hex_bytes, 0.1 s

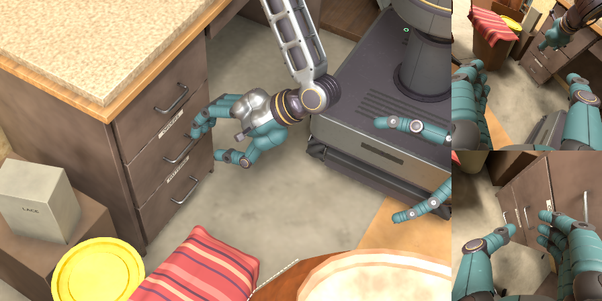R -64 1211 970, -71 68 18, -48 -65 59, 54, tips 0 -43 232, 37 40 234, 0 40 234, -37 40 234. L 376 1179 842, -95 31 2, -14 -49 86, 202, tips 0 120 232, 37 -117 234, 0 -117 234, -37 -117 234. Camera 1696, -2 79 61, 100 3 0

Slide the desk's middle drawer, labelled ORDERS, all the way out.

7D37B6856800800800BA48008008008008008008008008008008008007A07BD822800800800000800800800800800800800800800800800800
